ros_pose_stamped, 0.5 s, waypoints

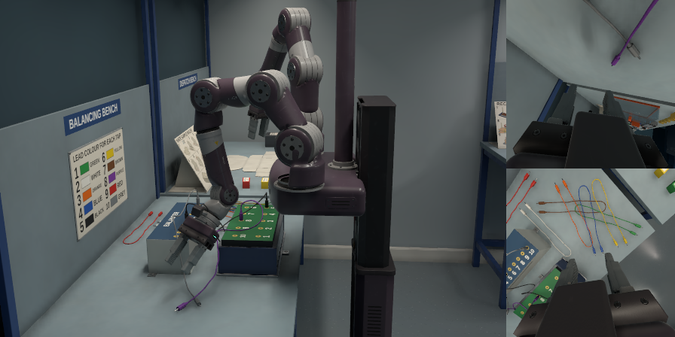R 242 -452 330, 21 -14 -97, -57 -82 -1, 50. L 374 249 113, 48 54 -70, -85 49 -20, 48. Base. Camera 9 1536 696, 12 -96 -24, -99 -12 -2
right_pose: {position: {x: 0.2423, y: -0.4520, z: 0.3303}, orientation: {x: 0.946, y: -0.299, z: 0.123, w: 0.036}}
right_gripper: {position: 0.0498}
left_pose: {position: {x: 0.3739, y: 0.2487, z: 0.1127}, orientation: {x: -0.494, y: 0.778, z: 0.106, w: 0.374}}
left_gripper: {position: 0.0484}
base: {forward: 0.0000, left: 0.0000, turn_left: 0.000}

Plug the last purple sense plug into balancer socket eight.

right_pose: {position: {x: 0.2429, y: -0.4517, z: 0.3301}, orientation: {x: 0.946, y: -0.299, z: 0.123, w: 0.036}}
left_pose: {position: {x: 0.3623, y: 0.2785, z: 0.0550}, orientation: {x: -0.478, y: 0.773, z: 0.217, w: 0.357}}
base: {forward: 0.0000, left: 0.0001, turn_left: 0.000}
